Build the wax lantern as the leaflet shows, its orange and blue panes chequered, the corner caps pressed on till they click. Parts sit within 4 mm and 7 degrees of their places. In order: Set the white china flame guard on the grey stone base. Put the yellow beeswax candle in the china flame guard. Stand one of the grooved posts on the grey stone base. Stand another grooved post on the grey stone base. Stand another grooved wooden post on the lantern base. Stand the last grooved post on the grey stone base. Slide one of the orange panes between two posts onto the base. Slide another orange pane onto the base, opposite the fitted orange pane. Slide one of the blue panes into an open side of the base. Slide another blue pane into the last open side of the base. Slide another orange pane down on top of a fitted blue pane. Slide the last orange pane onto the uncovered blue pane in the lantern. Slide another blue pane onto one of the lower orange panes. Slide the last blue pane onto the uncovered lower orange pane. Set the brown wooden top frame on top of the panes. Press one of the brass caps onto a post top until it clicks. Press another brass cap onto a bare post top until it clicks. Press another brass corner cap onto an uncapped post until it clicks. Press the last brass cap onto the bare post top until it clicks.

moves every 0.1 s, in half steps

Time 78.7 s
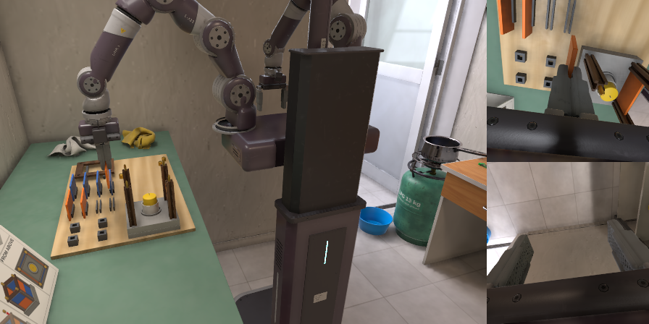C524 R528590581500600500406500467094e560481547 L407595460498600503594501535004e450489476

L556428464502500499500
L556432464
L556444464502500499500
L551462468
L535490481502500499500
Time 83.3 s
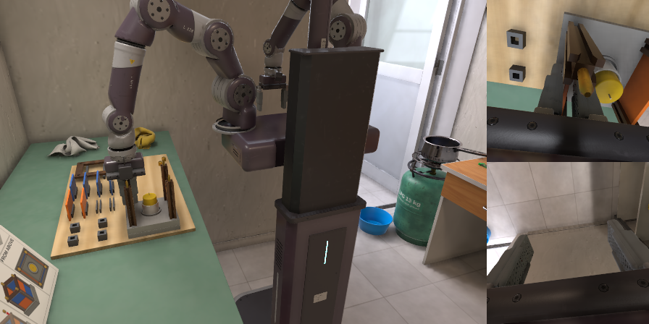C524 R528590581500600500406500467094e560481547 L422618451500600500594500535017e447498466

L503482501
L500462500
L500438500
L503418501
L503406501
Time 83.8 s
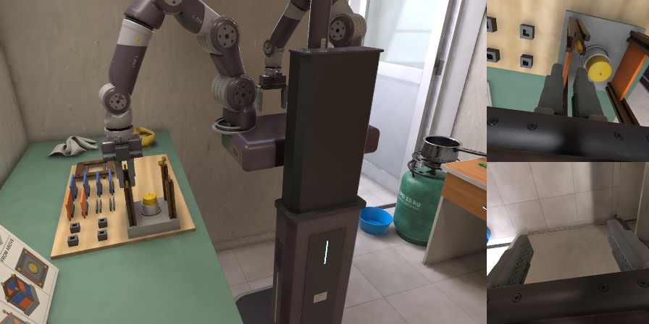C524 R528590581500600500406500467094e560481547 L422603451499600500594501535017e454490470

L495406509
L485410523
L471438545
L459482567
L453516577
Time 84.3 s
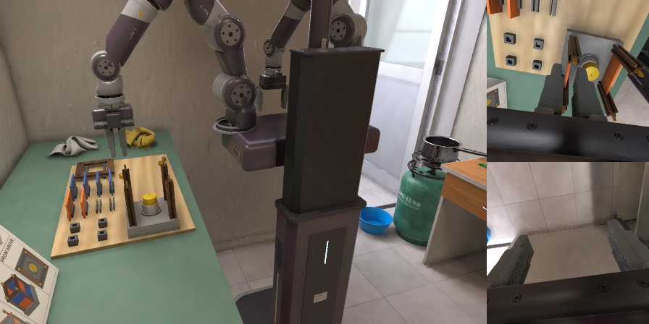C524 R528590581500600500406500467094e560481547 L415588462500600500593500535017e461482480

L451536578
L451542578
L455544576
L456546578
L456544578
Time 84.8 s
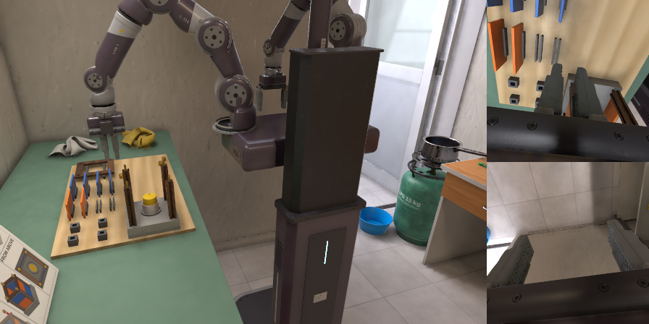C524 R528590581500600500406500467094e560481547 L401600483500600500593500536017e447490487

L455546576501502502503
L456550573
L461554566
L468556553
L480550537
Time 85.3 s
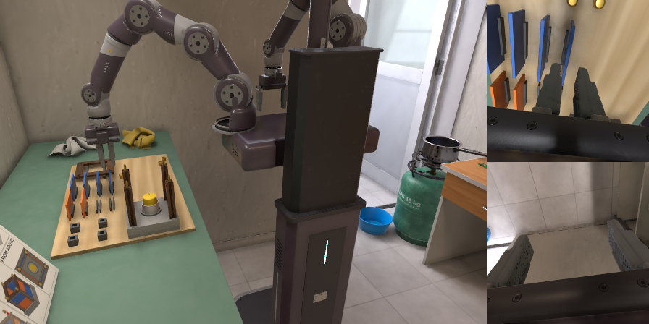C524 R527590581500600500406500467094e560481547 L390615500501600499594500535020e434502497

L492538520
L499522507
L501508502
hold
hold
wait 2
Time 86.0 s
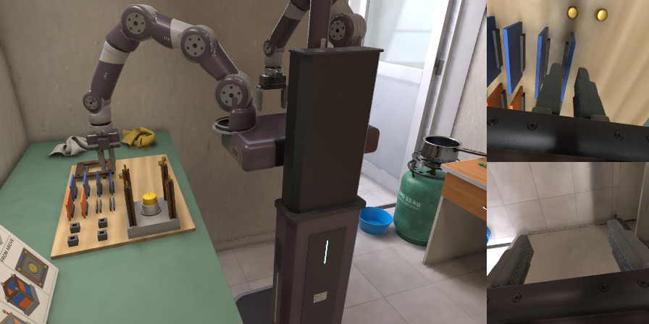C524 R528590581500600500406500467094e560481547 L389619502500600500594500535020e431506498

L503498496
hold
hold
hold
L500512500
L500524500
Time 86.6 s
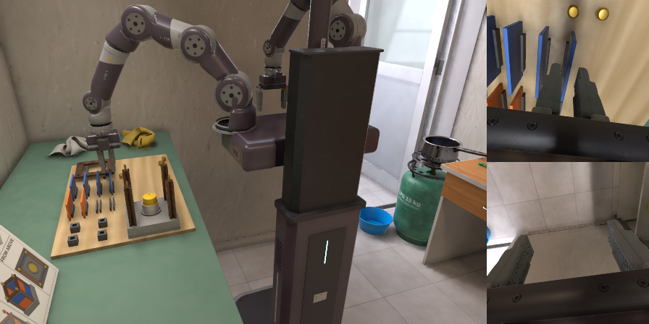C524 R528590581500600500406500467094e560481547 L389620501500600500594500535020e430507498

L503530501
L503526501
L504516498500500500500
hold
hold
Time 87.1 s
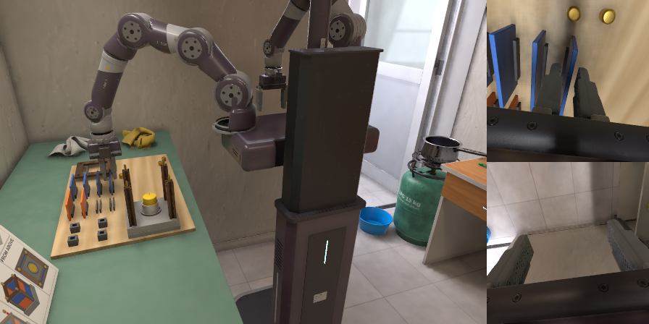C524 R527590581500600500406500467094e560481547 L389626501500600500594500535020e428511498

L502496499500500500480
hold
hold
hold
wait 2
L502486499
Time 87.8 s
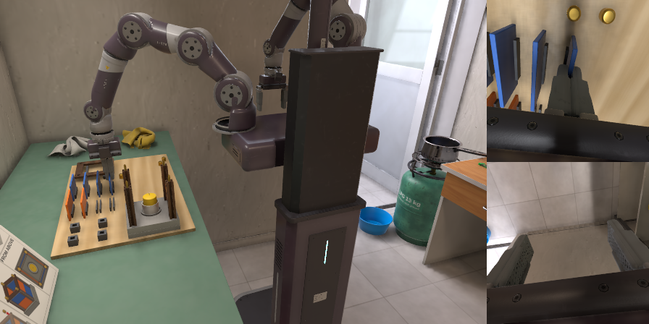C524 R528590581500600500406500467094e560481547 L389626501500600500594500535004e428511498

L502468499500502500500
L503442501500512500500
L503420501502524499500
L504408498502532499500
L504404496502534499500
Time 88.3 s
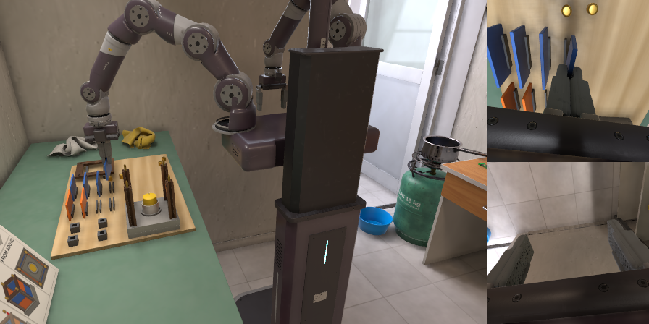C524 R528590581500600500406500467094e560481547 L389609502500600501598500519004e435500498

L510412488501536497500
L517420480501538497500
L527432469501538497500
L537444457502538499500
L549458445502538499500
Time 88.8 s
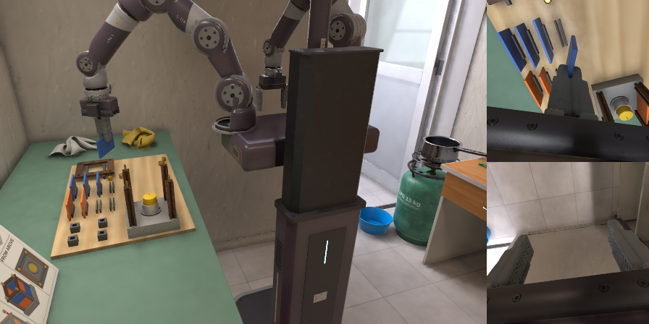C524 R527590581500600500406500467094e560481547 L394590495501600502599500484004e447488493

L555468435501538497500
L561476430501536497500
L564482426501536497500
L565482423501538497500
L565482423501538497500
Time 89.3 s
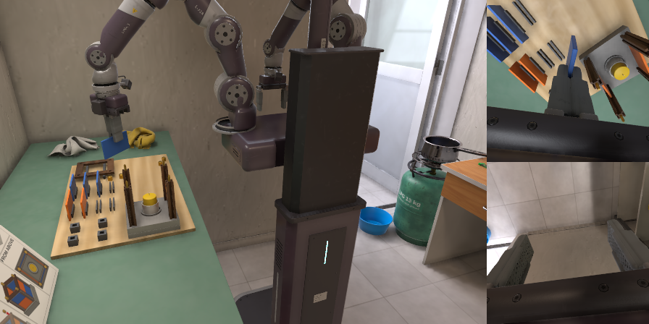C524 R528590581500600500406500467094e560481547 L409584478502600503589500454004e461481486

L568482424499536498500
L568482424499538498500
L566482425501538497500
L565484423501538497500
L561488430499536498500
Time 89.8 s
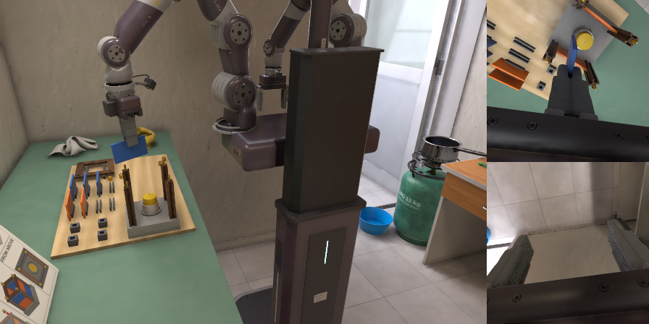C524 R528590581500600500406500467094e560481547 L428579456503600504564501424004e472478481

L558494436498536496500
L550504444498536496500
L541514453499534498500
L528522471500526500500
L515524486500516500500
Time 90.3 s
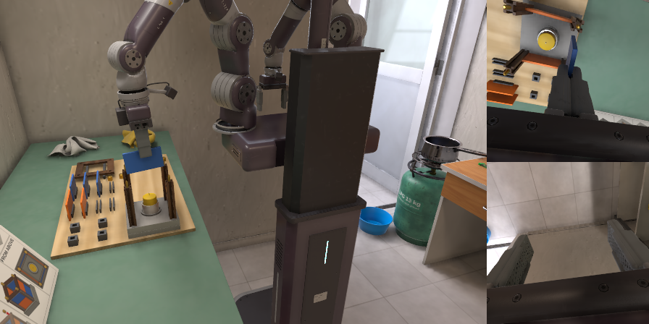C524 R528590581500600500406500467094e560481547 L440581443505600503538501408004e474478476

L506516495
L503504501499502498500
hold
hold
hold
hold
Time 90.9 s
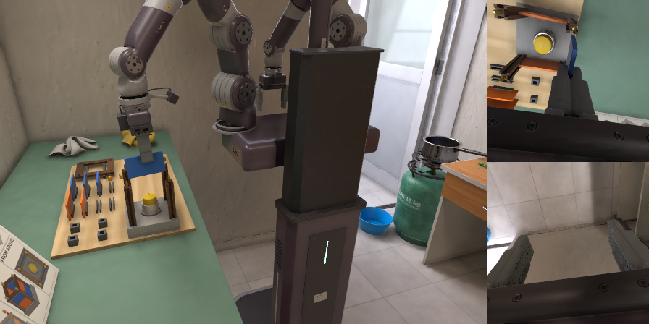C524 R528590581500600500406500467094e560481547 L440583442506600502535500406004e473479475

L503506501
L503512501
L504518503
L504522503499500503500
L503520501
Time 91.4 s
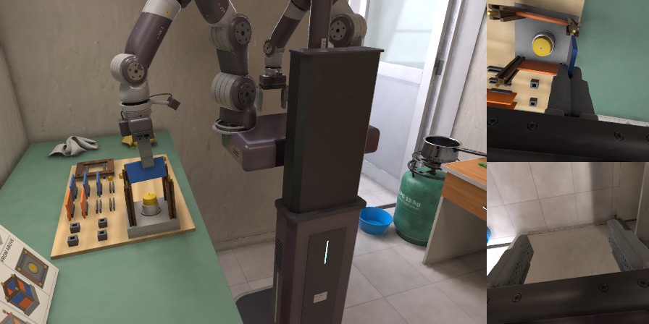C524 R528590581500600500406500467094e560481547 L440587442506600502535500406004e472480473

L503514501
L503508501
hold
L500500500
L497500499
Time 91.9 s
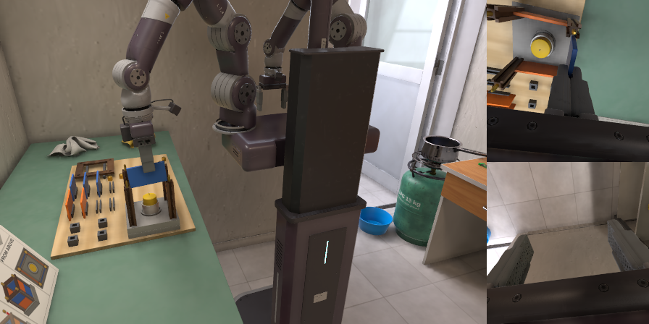C524 R528590581500600500406500467094e560481547 L440590442505600502535500406004e471481472

L500504500498500505500
L504506503496500511500
L505502502497500508500
hold
hold
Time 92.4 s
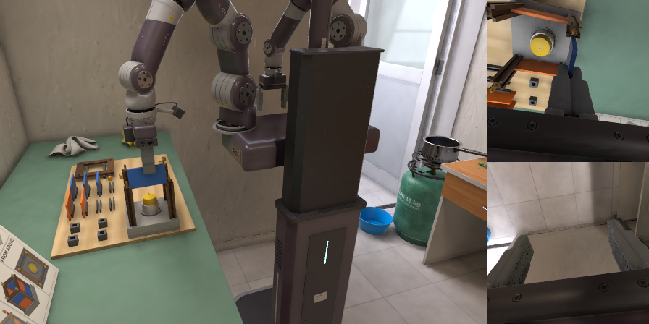C524 R528590581500600500406500467094e560481547 L441591442500600500535500406004e472481473

hold
hold
hold
L502498504
hold
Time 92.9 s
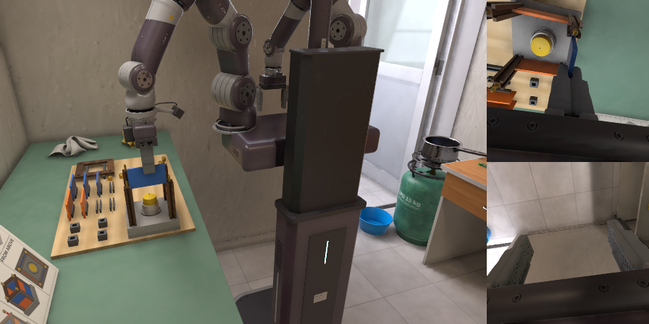C524 R528590581500600500406500467094e560481547 L440591442500600500535500406004e472481473

hold
hold
L503508501
L505522502
L504540500
L503556501
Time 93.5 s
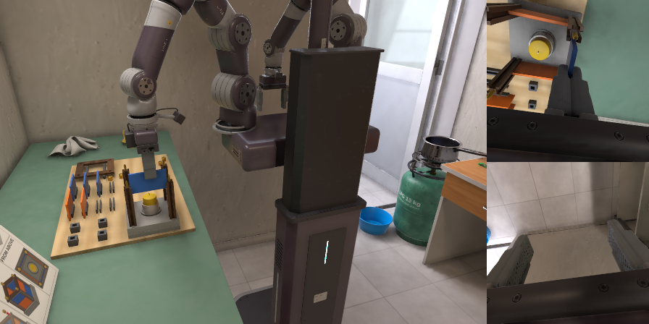C524 R528590581500600500406500467094e560481547 L441596442501600500535500406004e469483470

L501568502
L501572502499500503500
L503566501
L503556501
L503540501
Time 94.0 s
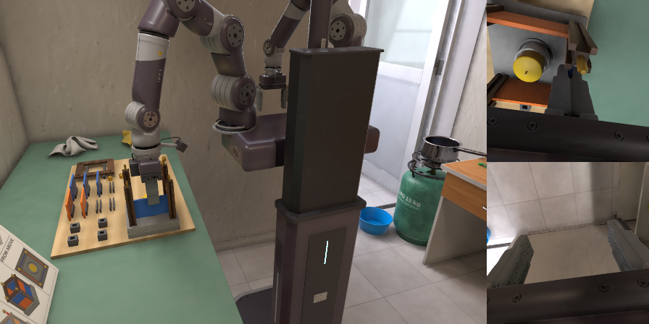C524 R528589581500600500406500467094e560481547 L441615442500600500535500406004e460494461

Re500502500 L504522503e481514485
L501508502
L501502502
hold
hold
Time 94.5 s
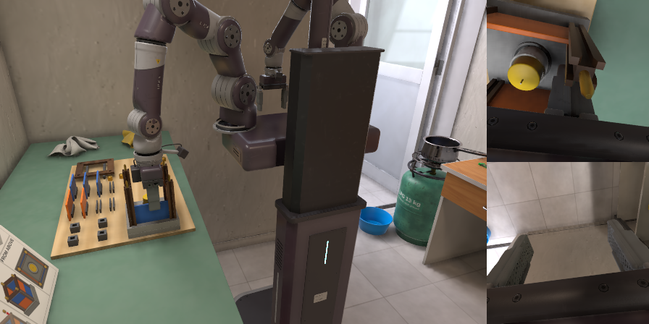C524 R528590581500600500406500467094e560481547 L441618442499600500535500406004e457495459

L501502502502500499513
hold
hold
hold
L503490501
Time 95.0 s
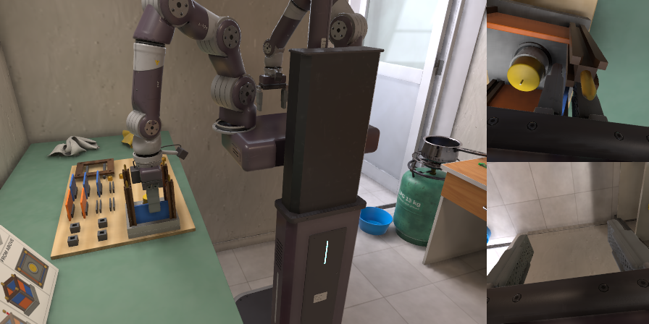C524 R527590581500600500406500467094e560481547 L440619443500600500535501406017e457496458

L503478501
L502456499500506500500
L502430499500518500500
L503410501500528500500
L501400502499534498500
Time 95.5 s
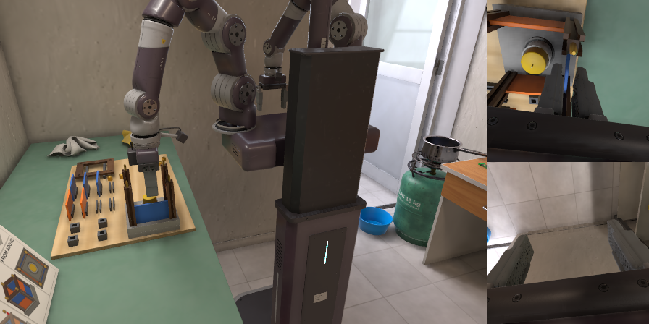C524 R528590581500600500406500467094e560481547 L441604442499600500524500403017e465486466

L495408507499536498500
L486422516502538499500
L473444527502538499500
L460468537500538500500
L448490548500538500500
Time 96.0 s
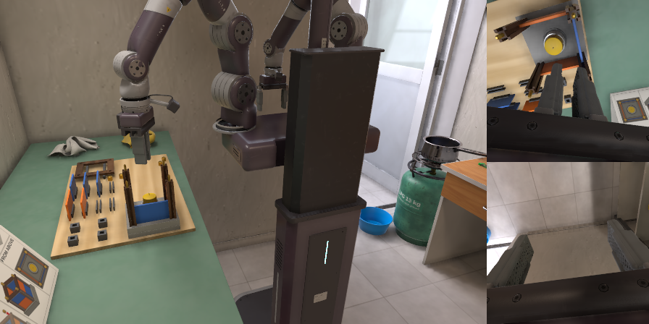C524 R528590581500600500406500467094e560481547 L436586447500600500492500400017e472478477

L437510558502538499500
L430524566503538501500
L424530568501538502500
L424532568501538502500
L426532572501538502500
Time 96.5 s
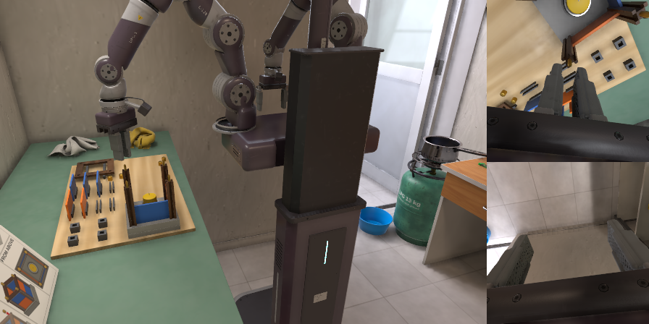C524 R528590581500600500406500467094e560481547 L417591463501600499457500410017e458483481

L426532572501538502503
L426534572503538501500
L427534569503538501500
L426534568502538504500
L432536565502538504500
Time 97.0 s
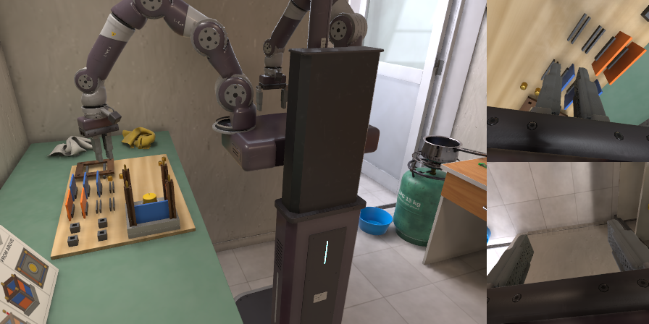C524 R527590581500600500406500467094e560481547 L394601483501600500426500433020e441494488

L442540558501538502500
L453550545501538502500
L464562536501536502500
L476560523501528502500
L489546510501520502500
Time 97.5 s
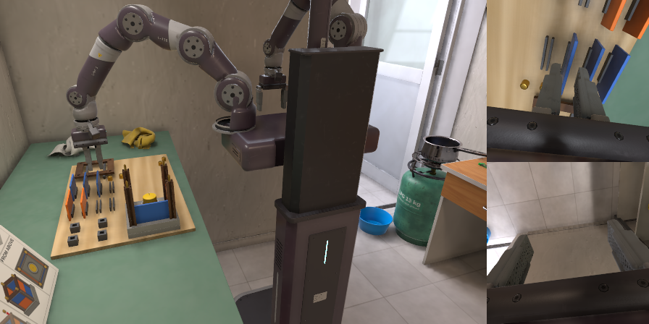C524 R527590581500600500406500467094e561481547 L381615495501600499408501460020e429508494

L499526503502512504500
L503510501
hold
hold
hold
hold
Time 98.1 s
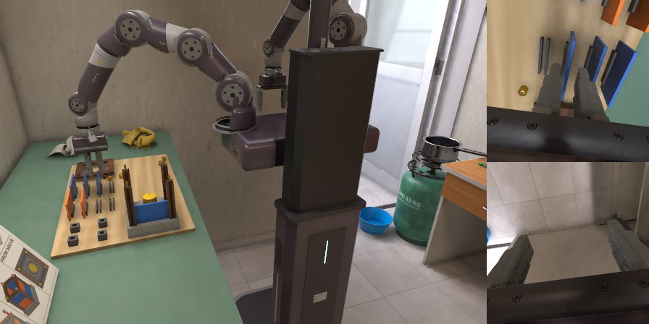C524 R528590581500600500406500467094e560481547 L381619495500600500406500465020e427510494

hold
L502496499
hold
hold
hold
L502512499
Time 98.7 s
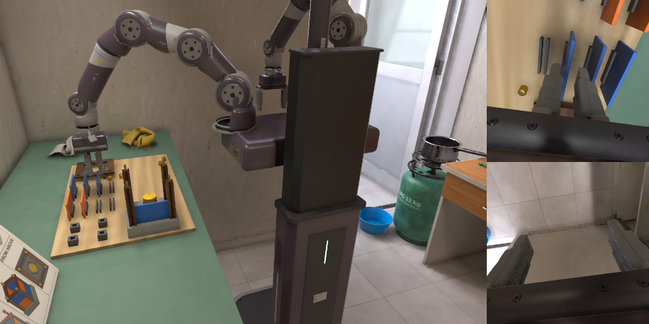C524 R528590581500600500406500467094e560481547 L381619495499600500406500465020e427510494

L502526499
L502530499
L502526499
L504516500500500500500
hold
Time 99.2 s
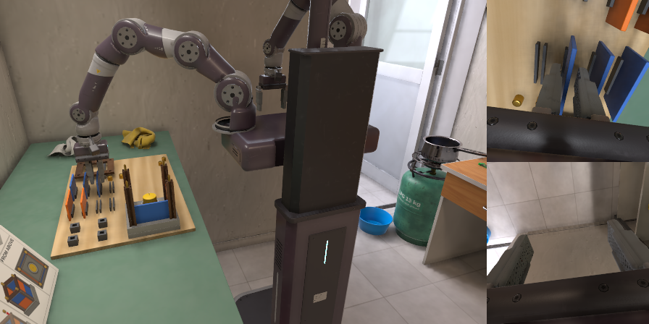C524 R527590581500600500406500467094e560481547 L381626495500600500406500465020e425515494

hold
L502496499500500500480
hold
hold
hold
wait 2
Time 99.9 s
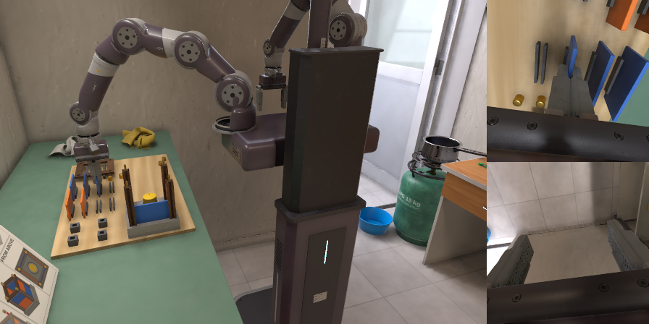C524 R528590581500600500406500467094e560481547 L381626495500600500406500465004e425515494

L502486499
L504472498500498500500
L515454490500490500500
L528442484500480500500
L533446481499470498500
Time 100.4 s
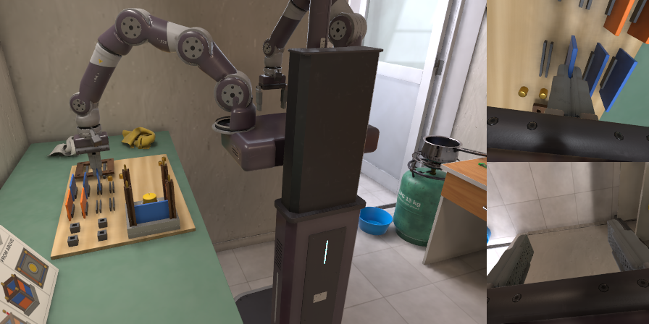C524 R527590581500600500406500467094e560481547 L383619494499600500408499460004e429507493

L533460481500466496500
L536466478500464496500
L539466476499464498500
L544462476499464498500
L549458473499464498500
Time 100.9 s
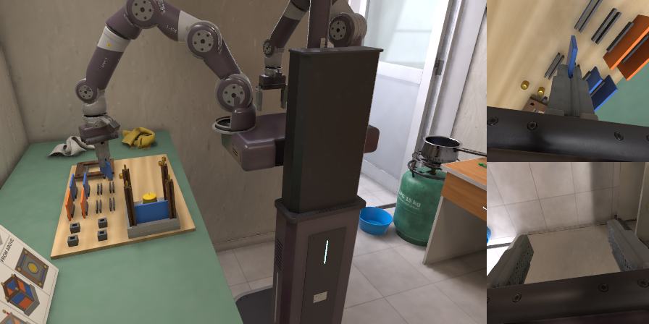C524 R527590581500600500406500467094e560481547 L394607488501600500428501430004e438497490

L548458472499464498500
L548458472498464496500
L548458472498462496500
L548460472499462498500
L548460472499464498500
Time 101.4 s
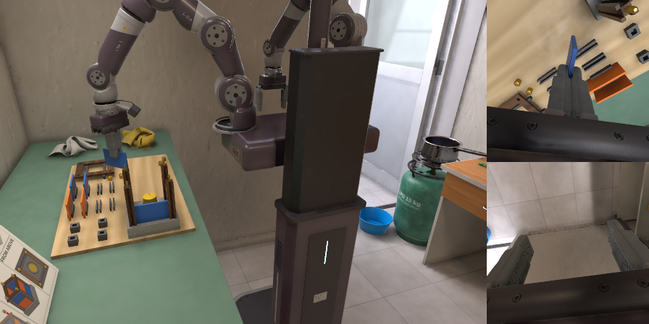C524 R527590581500600500406500467094e560481547 L407596480502600500457501410004e451487487

L548458472498464496500
L548458472498464496500
L549460473499464498500
L548462474499464498500
L545464473498464496500
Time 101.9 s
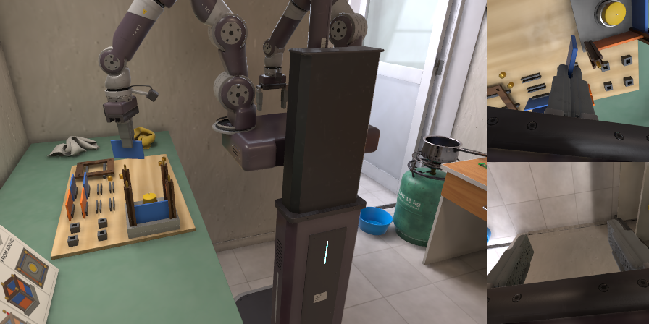C524 R528590581500600500406500467094e560481547 L420585473504600501491501400004e465480485

L539470476498464496500
L537476480499464498500
L535486481499464498500
L533496481499466498500
L525508488499472498500
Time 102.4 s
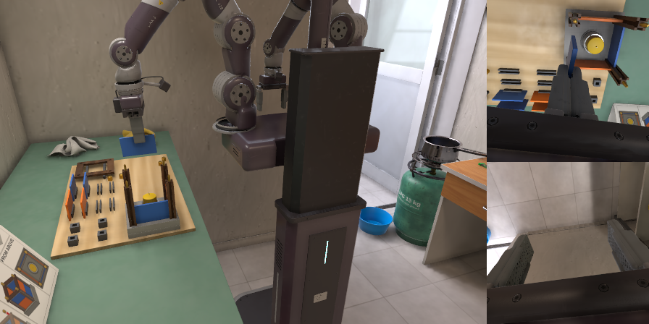C524 R528590581500600500406500467094e560481547 L430581467505600502525501403004e474477485

L513516494499478498500
L505512497499488498500
hold
hold
hold
